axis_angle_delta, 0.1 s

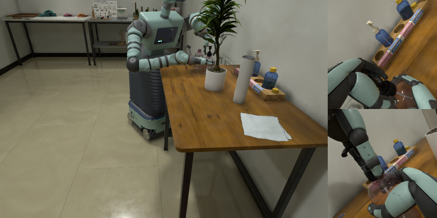R 585 47 802, 2 98 -21, 100 -1 2, 34, tips 15 17 102, 17 64 103, 5 63 105. L 588 26 858, 0 0 -100, -67 -74 0, 36, tips 12 -15 105, 20 -63 106, 6 -63 105. Base. Camera 1457 -945 1180, -70 51 -49, 58 82 2

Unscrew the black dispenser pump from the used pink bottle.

right position: 0.1 0.0 -0.7; rotation: -0.04 0.98 -0.20 0.7; gripper: 2.0; thumb: 0.3 4.2 -1.9; index: 0.0 -2.9 -0.8; middle: 0.0 -1.6 -0.6
left position: 0.1 0.1 -0.2; rotation: 0.29 0.96 0.02 0.1; gripper: 3.6; thumb: 0.0 0.1 0.0; index: 0.0 0.0 0.0; middle: 0.0 0.0 0.0
base: 0.0 0.0 0.0
